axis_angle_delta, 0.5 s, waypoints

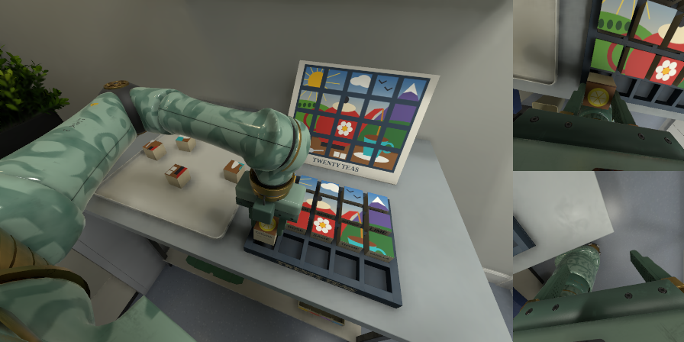R 350 -291 79, 0 0 -100, 0 -100 0, 110. L 387 127 81, -1 0 -100, 17 -99 0, 45. Base. Head 30 45. Camera 193 41 449, 61 35 -71, 50 -87 0

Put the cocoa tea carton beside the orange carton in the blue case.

right position: 0.0 0.0 0.0
left position: 0.0 0.1 -3.1; rotation: -0.50 -0.85 -0.18 0.1; gripper: 4.0
